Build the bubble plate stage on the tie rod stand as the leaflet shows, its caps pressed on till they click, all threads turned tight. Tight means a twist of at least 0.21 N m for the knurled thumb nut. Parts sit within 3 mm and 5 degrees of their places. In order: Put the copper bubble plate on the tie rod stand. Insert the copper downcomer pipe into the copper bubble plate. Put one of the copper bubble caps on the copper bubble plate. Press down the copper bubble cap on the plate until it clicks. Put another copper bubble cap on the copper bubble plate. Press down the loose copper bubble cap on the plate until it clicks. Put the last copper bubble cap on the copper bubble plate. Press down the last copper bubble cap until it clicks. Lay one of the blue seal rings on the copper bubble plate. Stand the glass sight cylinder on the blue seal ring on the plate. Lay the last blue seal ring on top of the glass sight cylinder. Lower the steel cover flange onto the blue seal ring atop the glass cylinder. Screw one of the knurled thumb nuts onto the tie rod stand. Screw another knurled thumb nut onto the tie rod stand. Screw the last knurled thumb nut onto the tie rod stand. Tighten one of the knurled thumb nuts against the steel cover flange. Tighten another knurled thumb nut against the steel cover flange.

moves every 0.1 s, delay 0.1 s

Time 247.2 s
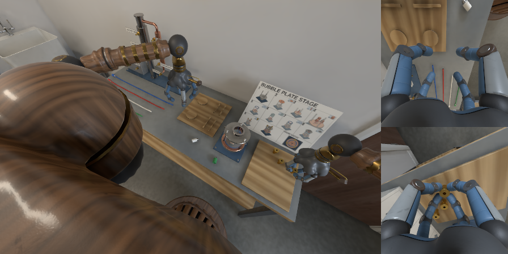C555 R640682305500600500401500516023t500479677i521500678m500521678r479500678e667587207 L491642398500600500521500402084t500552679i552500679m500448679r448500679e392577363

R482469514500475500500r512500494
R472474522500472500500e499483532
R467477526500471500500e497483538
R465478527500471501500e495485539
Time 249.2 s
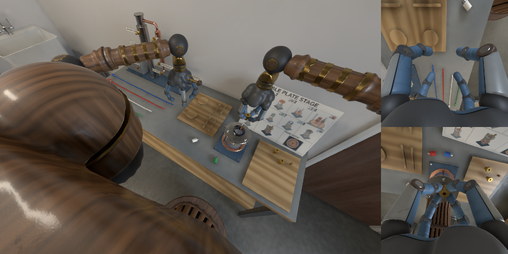C555 R574635359500600500540500408023t500479677i521500677m500521677r479499678e640559277 L491641397500600500521500402084t500552679i552500679m500448679r448500679e393577363

R501516498501494501500 L501499498
R501511498
R499506498t500507496i490498495m501490495r512502494
hold
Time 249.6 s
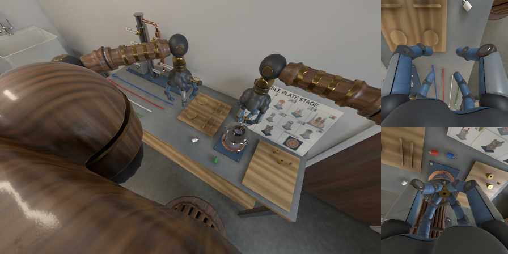C555 R574642359499600500547500412023t500479677i521500677m500521677r479499678e640564278 L491641397500600500521500402084t500552679i552500679m500448679r448500679e392577363

hold
hold
hold
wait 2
R501498498
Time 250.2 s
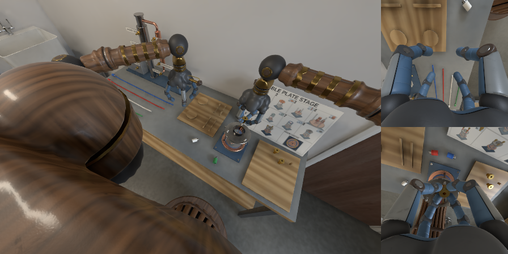C555 R574642359500600500547500412023t500479677i521499677m501521677r479500678e640564278 L491641397500600500521500402084t500552679i552500679m500448679r448500679e392577363

hold
hold
Rt500508496i490499495m500490495r512500494
hold
hold
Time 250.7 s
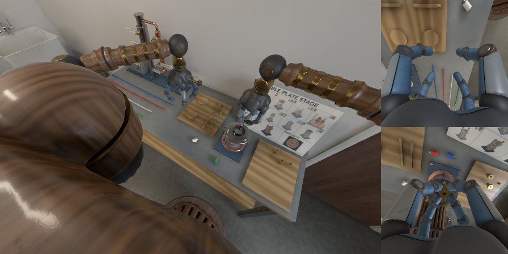C555 R574642359500600500547500412023t500479677i521499677m500521677r479500678e640564278 L491641397500600500521500402084t500552679i552500679m500448679r448500679e392577363

R500502498
R500506498
R500507498e498504503
R500507498e498502502
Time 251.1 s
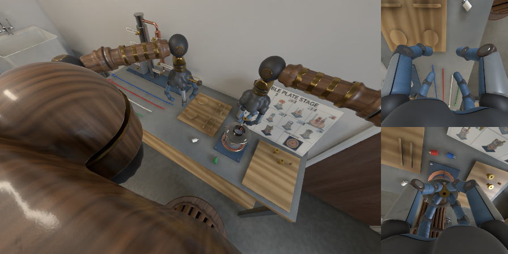C555 R574643359500600500547500412023t500479677i521499677m500521677r479500678e640565278 L491641397500600500521500402084t500552679i552500679m500448679r448500679e393577363

R500508499e498504502
R500508499
R500505498
hold
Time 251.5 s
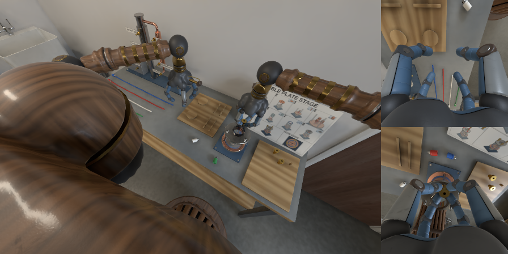C555 R574648359500600500547500412023t500479677i521499677m500521677r479500678e640567278 L491642397500600500521500402084t500552679i552500679m500448679r448500679e393577363

hold
R500499498500520500500
R500499498500540500500e499501501
R501499498500546500500
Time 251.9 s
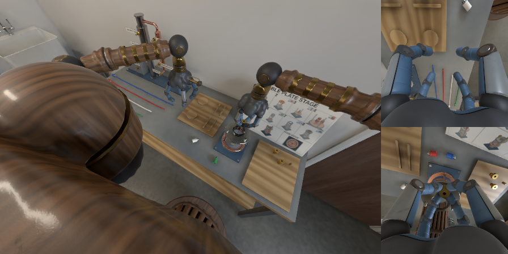C555 R574648359500600500536500407023t500479677i521499677m501521677r479500678e640567278 L491642397500600500521500402084t500552679i552500679m500448679r448500679e393577363

R501499498500547500500e499501501
R500499498500547500500i490501495m499491496r512500494
R500499498500547500500e499501501
R500498498500547500500
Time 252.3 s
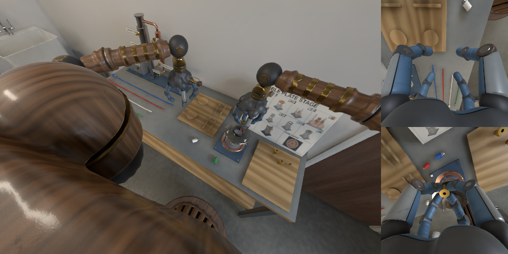C555 R574649359500600500457500410023t500479677i521499677m500521677r479500678e640568278 L491642397500600500521500402084t500552679i552500679m500448679r448500679e393577363

R500498498500546500500e499501501
R500498498500546500500
R500498498500547500500e498502502
R500498498500547500500
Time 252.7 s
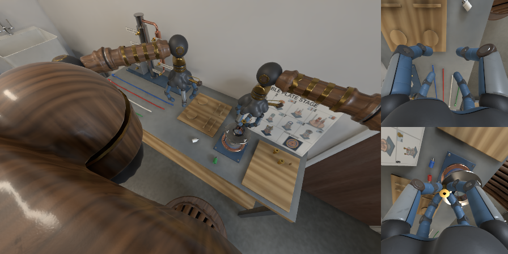C555 R574648359500600501408500461023t500479677i521500677m500521678r479500678e640568277 L491642397500600500521500402084t500552679i552500679m500448679r448500679e392577363

R500498498500547500500e498500502
R500498498500547500500i490499495m500490494
R500498498500546500500e498501502
R500498498500546500500
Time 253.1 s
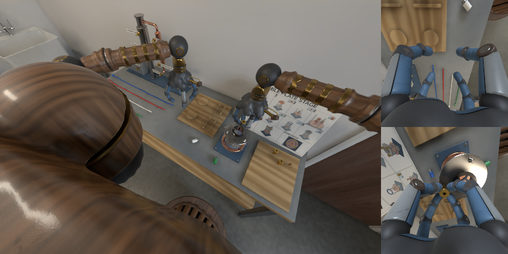C555 R574649359500600500405500532023t500479677i521500677m500521677r479500678e640569278 L491643397500600500521500402084t500552679i552500679m500448679r448500679e392578363

R500498498500547500500e498501502
R500497498500547500500
R500497498500546500500e498502502
R500497499500546500500e499500501
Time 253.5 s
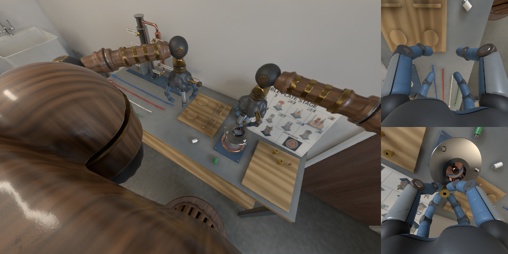C555 R574649359501600500450500586023t500479677i521500677m500522677r479500678e640570278 L491643397500600500521500402084t500552679i552500679m500448679r448500679e392578363

R500497498500547500500
R500497498500547500500e499502501
R500497498500547500500
R500497498500546500500e499501501
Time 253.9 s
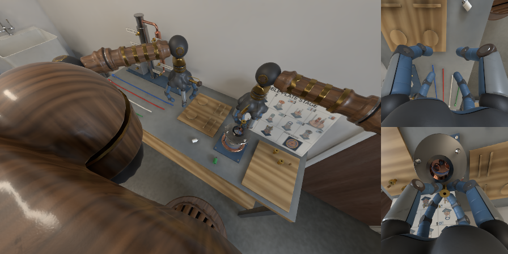C555 R574649359500600500510500599023t500479677i521500677m500522677r479500678e639569278 L491642397500600500521500402084t500552679i552500679m500448679r448500679e392577363

R500497499501546500500
R500497498501547500500e499502501
R501497498500547500500
R501497498500546500500e498502502
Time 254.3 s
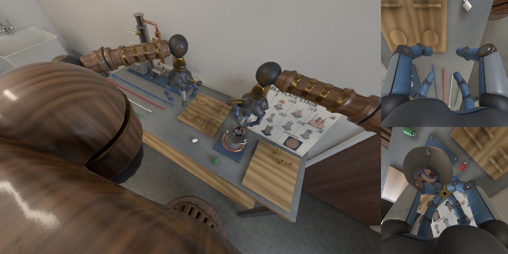C555 R574648359500600500574500568023t500479677i521500678m500522677r479500678e640570278 L491642397500600500521500402084t500552679i552500679m500448679r448500679e392577363

R500496498500546500500
R500496498500547500500e499500501
R501496498500547500500i489501494m499489495r512498493e499500501
R500496498500547500500e498502502
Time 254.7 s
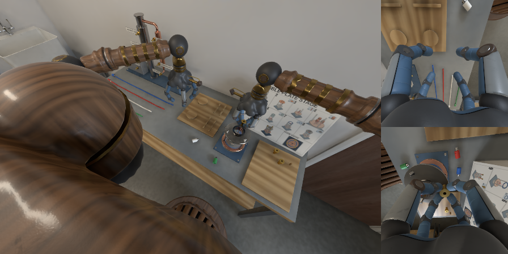C555 R574648359500600499600500493023t500479677i522499678m501522677r479500678e640571278 L491642397500600500521500402084t500552679i552500679m500448679r448500679e392577363

R500496498501545500500e499502501
R500496498501530500500
R500496498500512500500
hold
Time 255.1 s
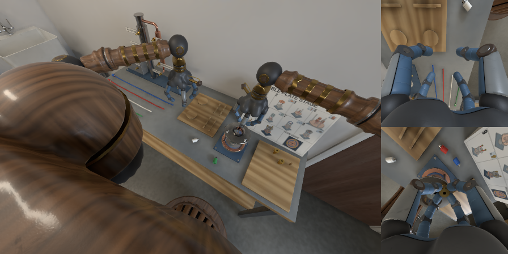C555 R574648359499600500582500443023t500479677i522500678m500521677r479499678e640572277 L491642397500600500521500402084t500552679i552500679m500448679r448500679e392577363

hold
R500496498500498500500t500505498i493500497m500494497r507500496
R500496498500497500500t500501500i499500500m500499500r501500500
R500497498500493500500t500499500i501500500m500501500r499500500
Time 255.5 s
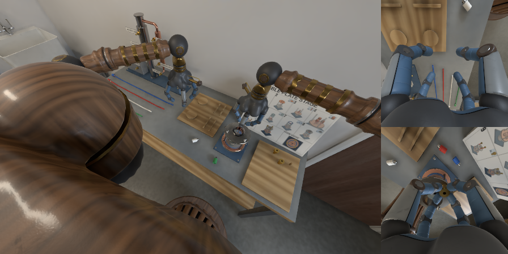C555 R574648359499600499582500443023t500479678i522500678m500521678r479499678e640572277 L491642397500600500521500402084t500552679i552500679m500448679r448500679e392577363

R500497498500486500500t500499500i501500500m500501500r499500500
R500498498500472500500t500498499i502500499m500502499r498500499e499498501
R501500499500460500500t500497499i502500499m500503499r497500499
R501500499500454500500t500496500i504500499m500504500r496500500e499498501
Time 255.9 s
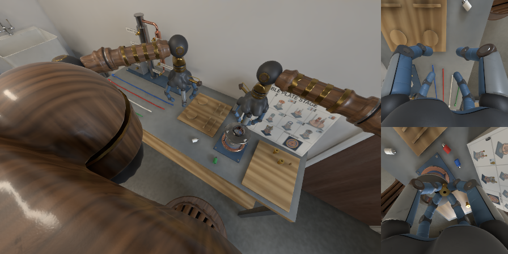C555 R574647359500600499596500473027t500476678i524500678m500523677r477499678e640571278 L491642397500600500521500402084t500552679i552500679m500448679r448500679e393577363

R500500498500453500500m500504501r495500501
R500499498500453500500t500497501i503500501m500503501e499498501
R500499498500453500500i503500501m500503501r497501501
R500498499500454500500t500498501i502500501r498501501e499498501
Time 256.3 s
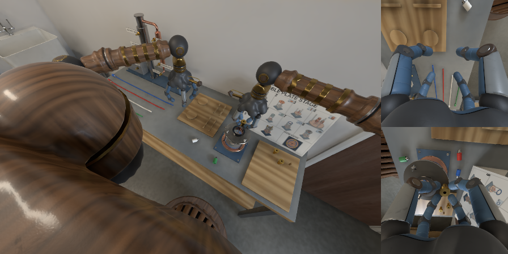C555 R574648359500600499590500544035t500472678i528500678m500527678r472499678e640570278 L491642397500600500521500402084t500552679i552500679m500448679r448500679e393577363

R500499499500454500500
R500499499500453500500e499499501
R500500498500453500500t500499500r499500500
R500499498500454500500e499499501
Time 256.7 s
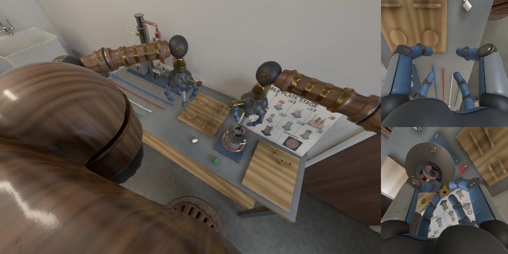C555 R574648359501600500547500588038t500471679i529500678m500529678r471500679e639570278 L491642397500600500521500402084t500552679i552500679m500448679r448500679e393577363

R500499498500454500500
R500499499500453500500e499498501
R500499499500453500500
R500499499500453500500e499499501
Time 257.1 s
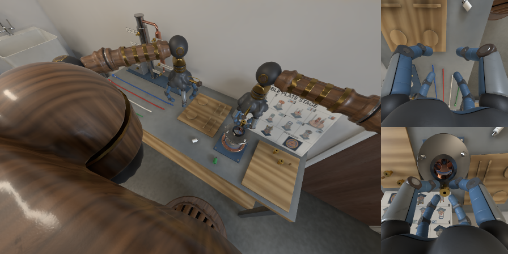C555 R574648359501600500468500595039t500470679i529500678m500529678r470500679e640569278 L491643397500600500521500402084t500552679i552500679m500448679r448500679e393578363

R500499498500454500500
R501499498500454500500e499500501
R501499498500453500500
R500499498500453500500e499498501
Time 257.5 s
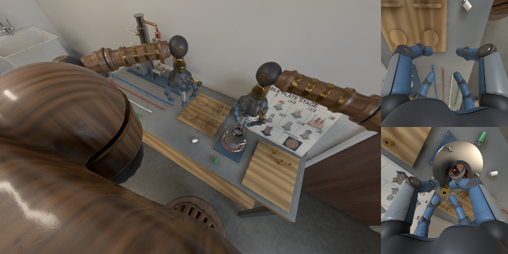C555 R574648359500600500418500557039t500470679i529500678m500529678r470500679e640569278 L491643397500600500521500402084t500552679i552500679m500448679r448500679e393578363

R500499499500453500500
R500498499500454500500
R500499498500454500500e499500501
R500499498501453500500
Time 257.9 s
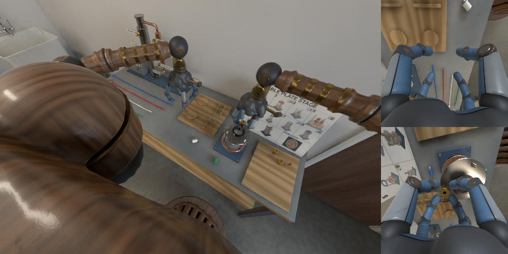C555 R574648359500600500401500489039t500470679i529500678m500529678r470500679e640569278 L491643397500600500521500402084t500552679i552500679m500448679r448500679e393578363

R500499499501453500500e499499502
R500499499500454500500
R500498498500454500500e498500502
R500498499500453500500
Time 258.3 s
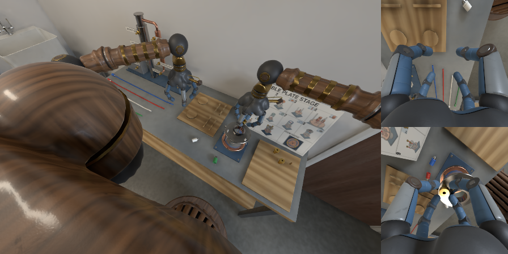C555 R574646359500600500433500426039t500470679i529500678m500529678r470500679e640566278 L491640397500600500521500402084t500552679i552500679m500448679r448500679e392577363

R500500498500453500500e498501502
R500500498500453500500
R500498499501453500500e500499500
R500499498500454501500
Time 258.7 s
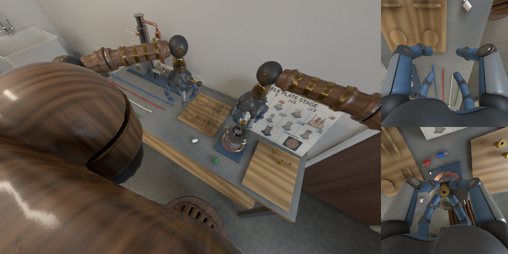C555 R574647359500600500509500400039t500470679i529500678m500529678r470500679e640567278 L491642397500600500521500402084t500552679i552500679m500448679r448500679e393578363

R501499498500455500500e499500501
R500499499500470500500
R500499499500489500500
hold
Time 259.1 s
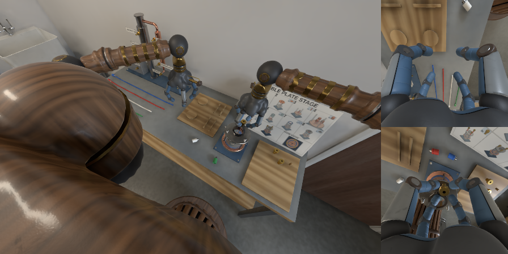C555 R574647359500600500558500418039t500470679i529500678m500529678r470500679e640566278 L491642397500600500521500402084t500552679i552500679m500448679r448500679e392577363

hold
Rt500501500m500499500r502500500
R500499498500503500500t500507500i494500500m500494500r507500500
R500499498500507500500t500512500i489500500m500489500r512500500
R500499498501514500500t500508500i492500500m500492500r508500500
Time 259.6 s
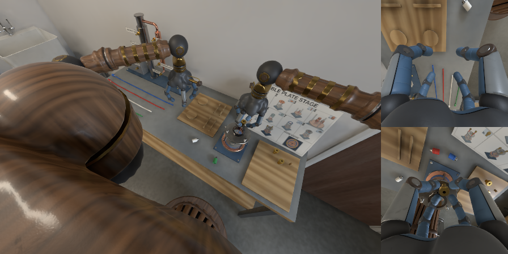C555 R574647359500600499557500418036t500472679i528500678m500528679r472500679e640567278 L491642397500600500521500402084t500552679i552500679m500448679r448500679e392577363

R500500499501528500500t500503498i495500498m500495498r506500497e500500500
R501500498500540500500t500505496i492500495m500492495r508500495
R501500498500546500500t500509494i487500492m499487492r513499492e499501501
R500499499500547500500t500509495i488500493m499489493
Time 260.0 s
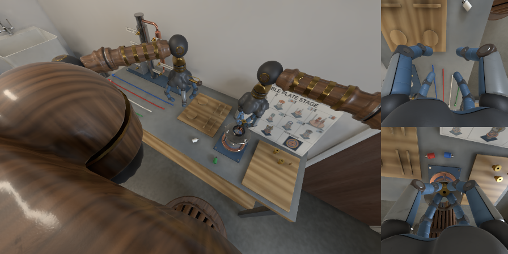C555 R574647359500600500512500401023t500478678i522500678m500521678r479500678e640567278 L491642397500600500521500402084t500552679i552500679m500448679r448500679e393577363

R500499499500547500500t500508496m500489494e499501501
R500498498500547500500
R501498498500547500500e499501501
R501499498500547500500i490500495m500490495
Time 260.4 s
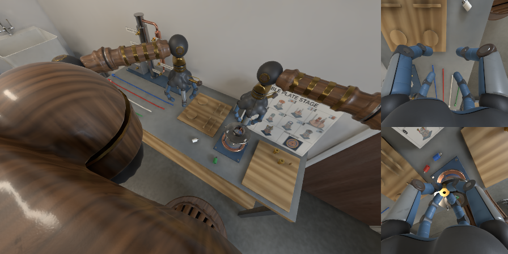C555 R574647359500600500450500413022t500479678i521500677m500520677r479500678e640567278 L491642397500600500521500402084t500552679i552500679m500448679r448500679e393577363

R501499498500547500500e499501501
R500498498500547500500
R500499498500546500500e498501502
R500499498500546500500
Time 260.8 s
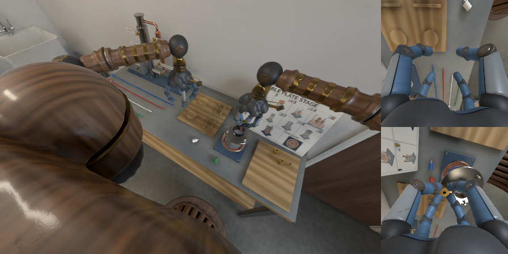C555 R574648359500600501405500468022t500479678i521500677m500521677r479500678e640568278 L491642397500600500521500402084t500552679i552500679m500448679r448500679e393577363

R500499498500547500500e498501502
R501499498500547500500
R500499498500547500500e498502502
R500499498500547500500
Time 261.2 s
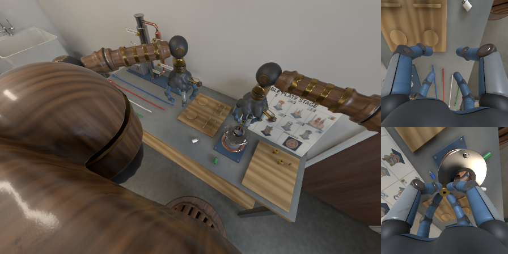C555 R574648359500600501408500539022t500479678i521500677m500521677r479500678e640569278 L491643397500600500521500402084t500552679i552500679m500448679r448500679e393578363

R500499498500547500500e498502502
R500499498500547500500
R500499498500547500500e499502501
R500499498500546501500
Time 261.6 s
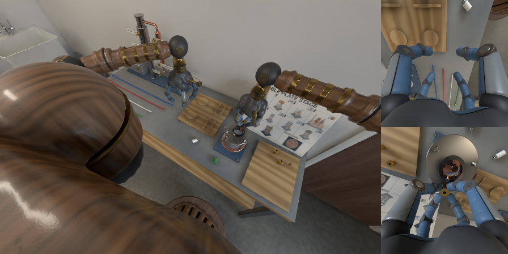C555 R574648359501600500457500590022t500479678i521500677m500521677r479500678e639569278 L491643397500600500521500402084t500552679i552500679m500448679r448500679e392578363

R500499498500546500500e498502502
R500499498500547500500
R500499498500547500500m499489494r511498494e498502502
R500499498500547500500
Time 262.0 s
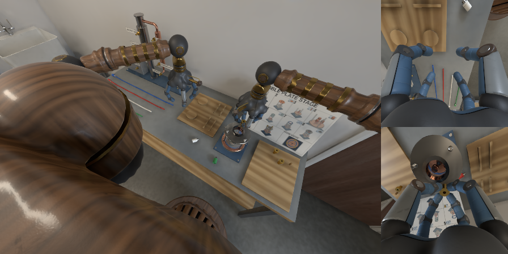C555 R574648359501600500528500596022t500479678i521500677m500521677r480500678e639569278 L491642397500600500521500402084t500552679i552500679m500448679r448500679e392577363

R500499498500547500500e498503502
R500499498500547500500
R500499498501547500500e499502501
R500499498501546500500
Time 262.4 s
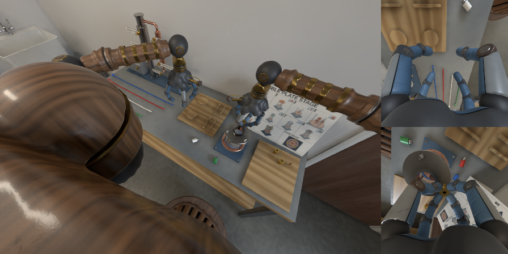C555 R574648359500600499589500545022t500479678i521500677m500521677r479500678e639570278 L491642397500600500521500402084t500552679i552500679m500448679r448500679e392577363

R500499498500546500500e498503502
R500499498500547500500
R500499498500547500500e498503502
R500499498500546500500
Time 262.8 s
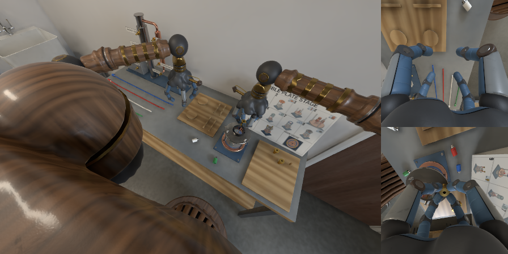C555 R574647359500600499599500484022t500479678i521500677m500521677r480500678e639571278 L491642397500600500521500402084t500552679i552500679m500448679r448500679e392577363

R500499498501531500500
hold
R500499498500501500500
Ri489499494m500490495
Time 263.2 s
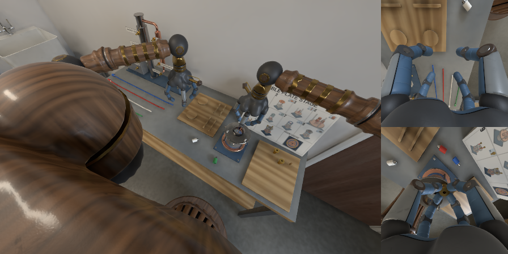C555 R574647359500600500582500442022t500479678i521500677m500520677r480500678e640572277 L491642397500600500521500402084t500552679i552500679m500448679r448500679e392577363

Rt500506497i491499495m500491496r510499495
Rt500503499i496500498m500496498r504499498
R500499498500498500500t500499500i501500500m500501500r499500500
R500499499500494500500t500499500i501500500
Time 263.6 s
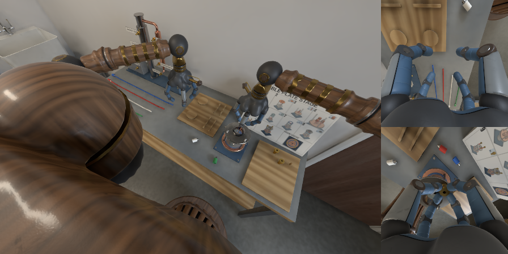C555 R574647359500600500582500443024t500478678i522500678m500521678r479500678e640572278 L491642397500600500521500402084t500552679i552500679m500448679r448500679e392577363

R500500499500488500500t500498500i501500500m500502500r498500500e499497501
R500499498500475500500t500498500i502500500m500502500r498500500
R500499498500462500500t500496500i505500500m500505500r495500500
R500499499500455500500t500495500i506500500m500505500r494500500e499498501
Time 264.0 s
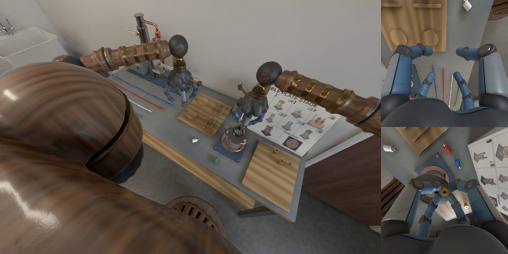C555 R574648359500600499597500478029t500475678i525500678m500524678r476499678e640572278 L491642397500600500521500402084t500552679i552500679m500448679r448500679e393577363

R501499499500453500500i505500501m500505501
R500498499500453500500r497500501e499497501
R500499498500453500500i501500501m500502501
R500499498500453500500e499498501
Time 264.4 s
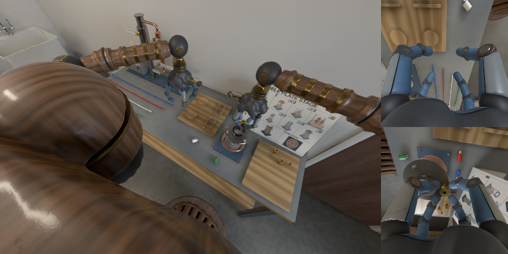C555 R574648359500600499588500548038t500471678i530500679m500529678r471499679e639571278 L491642397500600500521500402084t500552679i552500679m500448679r448500679e393577363

R500500499500454500500t500499500
R500499499500454500500r499501500e499499501
R500499498500453500500
R501499498500453500500e500498500
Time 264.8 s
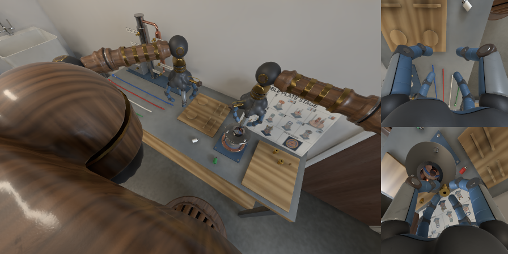C555 R574648359501600500534500594039t500470678i530500679m500529679r470500679e639570278 L491642397500600500521500402084t500552679i552500679m500448679r448500679e393577363

R500499499500454500500
R500499499500454500500m500501500e499499501
R500499498500453500500
R500499498500453500500e499500501
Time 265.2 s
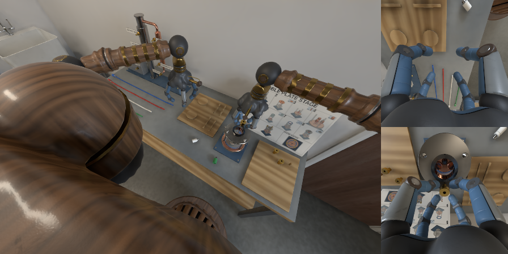C555 R574648359501600500463500593040t500470678i530500679m500530679r470500679e640569278 L491642397500600500521500402084t500552679i552500679m500448679r448500679e393577363

R500499499500454500500
R501499499500454500500e499498501
R500499498500453500500
R500499498500453500500e499499501
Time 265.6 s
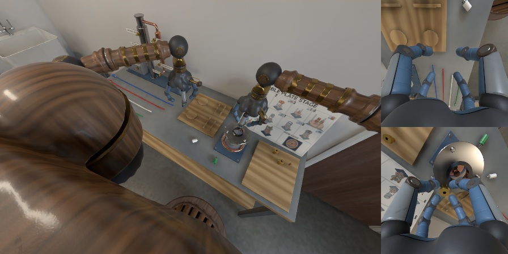C555 R574648359500600500415500553040t500470678i530500679m500530679r470500679e640569278 L491643397500600500521500402084t500552679i552500679m500448679r448500679e393578363

R500499498500453500500
R500498499500454500500e499499501
R500499499500454500500
R500499499500453500500e499500501
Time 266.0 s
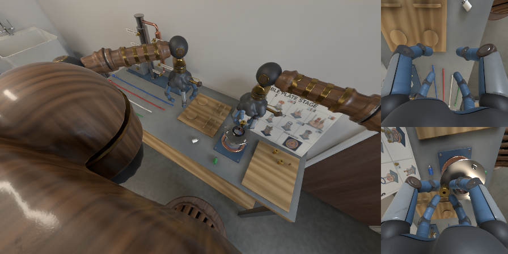C555 R574648359500600500401500484040t500470678i530500679m500530679r470500679e640568278 L491643397500600500521500402084t500552679i552500679m500448679r448500679e392578363

R500499498501453500500
R500499498501453500500e500499500
R500499498500454500500
R500499499500454500500e499500501
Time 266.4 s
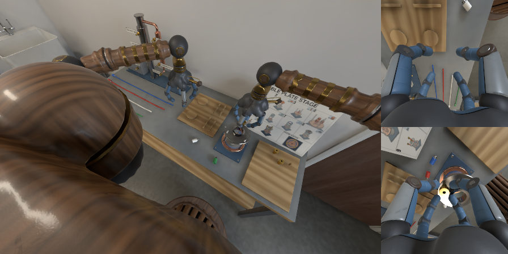C555 R574648359500600500444500417040t500470678i530500679m500530679r470500679e640567278 L491642397500600500521500402084t500552679i552500679m500448679r448500679e392577363

R500499499500453500500
R501499499500453500500e499500501
R500499498500454500500
R500499498500454500500e499500501
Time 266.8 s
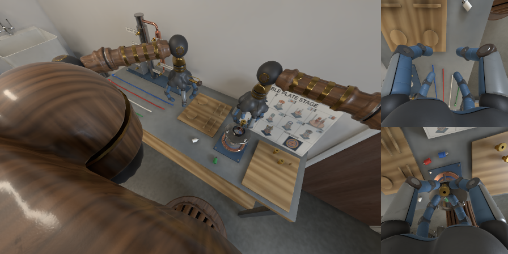C555 R574647359500600500513500401040t500470678i530500679m500530679r470500679e640567278 L491642397500600500521500402084t500552679i552500679m500448679r448500679e393577363

R500499498500453500500
R500499499500466500500
R500499499500485501500
hold
